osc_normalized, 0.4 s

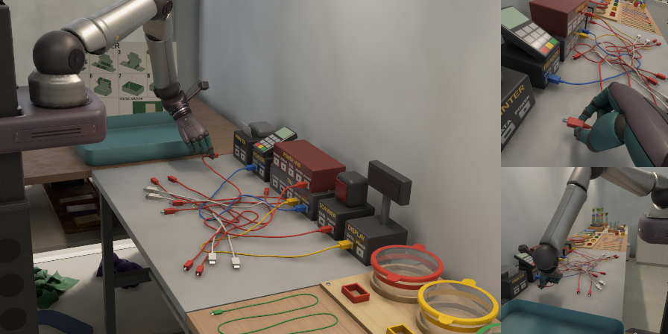R 533 248 47, 42 -2 -91, -5 -100 0, 1, tips 15 35 124, 16 57 125, 6 45 63, -10 43 56, -22 42 51. Base. Camera -248 -1654 799, 41 84 -36, 91 -42 4

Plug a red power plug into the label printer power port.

[0.010, 0.004, -0.002, -0.001, 0.002, -0.013, 1.00, 0.000, 0.000, 0.000, 0.000, 0.000, 0.000, 0.000, 0.000, 0.000, 0.000, 0.000, 0.000, 0.000, 0.000, 0.000, 0.123, 0.006, -0.001]
